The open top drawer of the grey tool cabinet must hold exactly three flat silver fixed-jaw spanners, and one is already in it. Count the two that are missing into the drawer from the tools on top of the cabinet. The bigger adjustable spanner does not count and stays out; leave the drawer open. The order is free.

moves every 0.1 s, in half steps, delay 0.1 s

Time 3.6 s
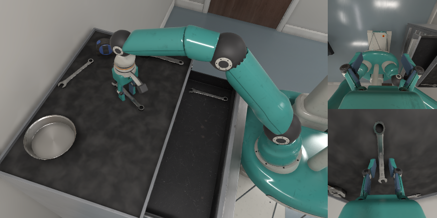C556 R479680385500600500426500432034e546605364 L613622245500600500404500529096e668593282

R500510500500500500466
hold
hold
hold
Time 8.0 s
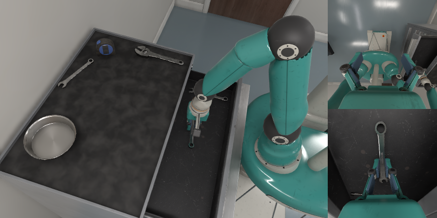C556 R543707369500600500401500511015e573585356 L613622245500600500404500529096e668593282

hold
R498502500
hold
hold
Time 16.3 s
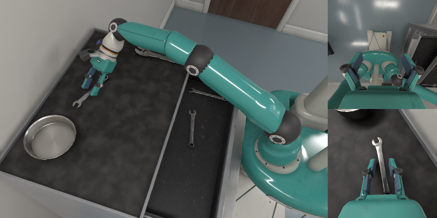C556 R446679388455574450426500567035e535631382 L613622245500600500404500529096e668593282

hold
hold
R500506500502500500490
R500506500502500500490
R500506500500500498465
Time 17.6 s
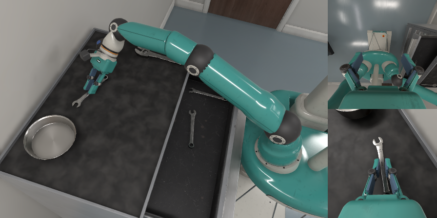C556 R446679388455574450426500567013e535631382 L613622245500600500404500529096e668593282

R500492500
R502474500
R506450499
R516444497
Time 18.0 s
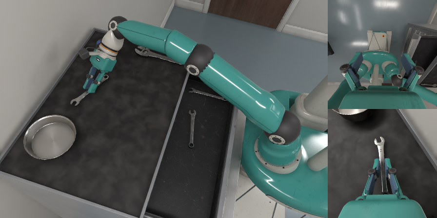C556 R447675388455574450426500567013e536629382 L613622245500600500404500529096e668593282

R527456494
R525476494
R514488497
hold
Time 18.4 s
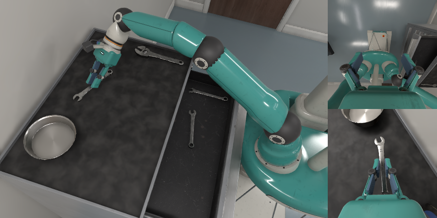C556 R451668387455574450426500567013e539621380 L613622245500600500404500529096e668593282

hold
hold
R512498489500498500500
R527498476500496500500
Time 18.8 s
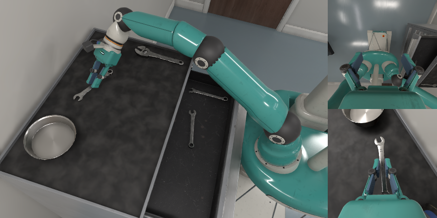C556 R452669386455574450425500567013e540620379 L613622245500600500404500529096e668593282

R547496455500494500500
R568496438500490500500
R581496431502488500500
R585496428500486500500
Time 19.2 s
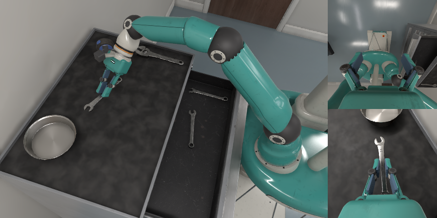C556 R465669374458574447422499562013e550604371 L613622245500600500404500529096e668593282

R584498426500486498500
R584498424500486498500
R584498424500486498500
R586498426500486498500
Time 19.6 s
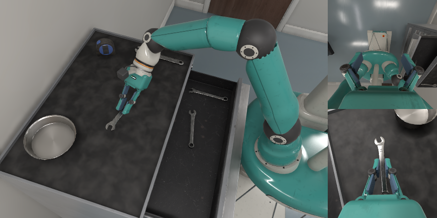C556 R484669358463574444416499554013e562592362 L613622245500600500404500529096e668593282

R584498426500486498500
R584498426500488498500
R584498424500488498500
R584500426500486498500
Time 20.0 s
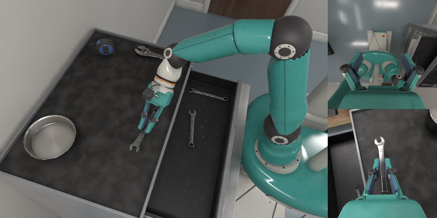C556 R502669341468574441412499547013e576584355 L613622245500600500404500529096e668593282

R582510427500486498500
R579522429500486498500
R570544437500486500500
R560566448500488500500
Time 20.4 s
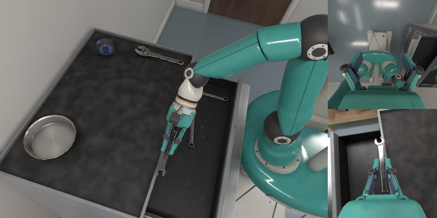C556 R518673328474575439408499539013e584581352 L613622245500600500404500529096e668593282

R543584462498488498500
R528594478500488498500
R514590491500490500500
R505578497500494502500
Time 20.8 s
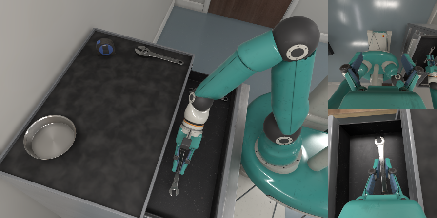C556 R526692320480574436405500530013e575584355 L613622245500600500404500529096e668593282

R502562502
R500548502
R500532502
R500518500500500500517
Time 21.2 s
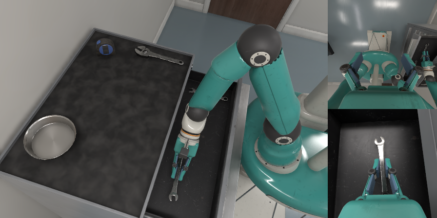C556 R526706320481574436404500528013e558593357 L613622245500600500404500529096e668593282

hold
hold
hold
hold
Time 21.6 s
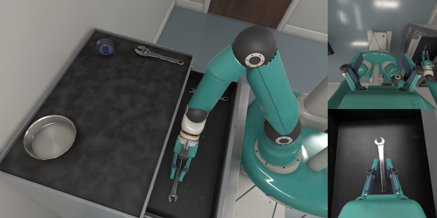C556 R526706320480574436404499528029e557594357 L613622245500600500404500529096e668593282

hold
hold
hold
R500488500
R500468500
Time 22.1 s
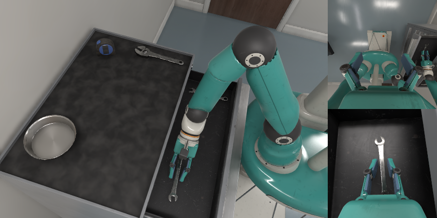C556 R526706320481574436404500529029e558593357 L613622245500600500404500529096e668593282

R500438500
R500414500 L502496502
R500402500
R500400500500500500518
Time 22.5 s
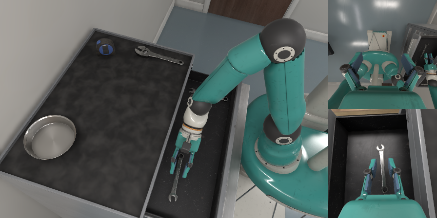C556 R526689320480574436404499529030e575584355 L613622245500600500404500529096e668593282

R500400500
R500398498500498498539
R500398498
R498400500500500500540
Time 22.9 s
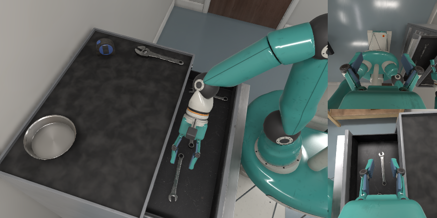C556 R526668320481575436404500528057e593579352 L613622245500600500404500529096e668593282

R498408500498500500533
R500422498498500500525
R500444498
R500466498
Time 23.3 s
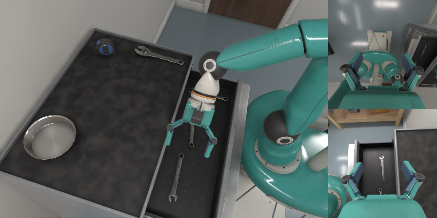C556 R526651320480574436404499529096e603579352 L613622245500600500404500529096e668593282

R498484500
hold
hold
hold
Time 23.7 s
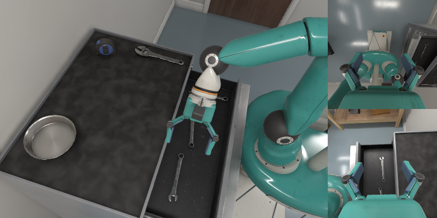C556 R526649320481574436404499528096e604579352 L613622245500600500404500529096e668593282

R502498500
hold
hold
hold
hold
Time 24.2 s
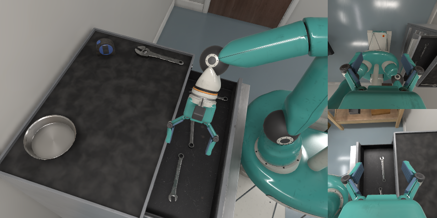C556 R526649319481574436404499528096e604579352 L613622245500600500404500529096e668593282

hold
hold
hold
hold
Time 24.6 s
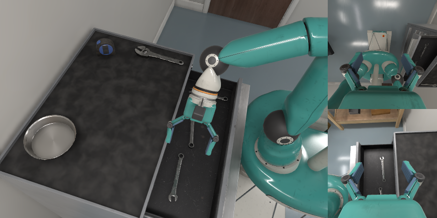C556 R526649319481574436404499528096e604579352 L613622245500600500404500529096e668593282

hold
hold
hold
hold
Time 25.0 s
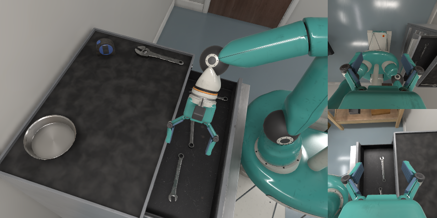C556 R526649319481574436404499528096e604579352 L613622245500600500404500529096e668593282

done
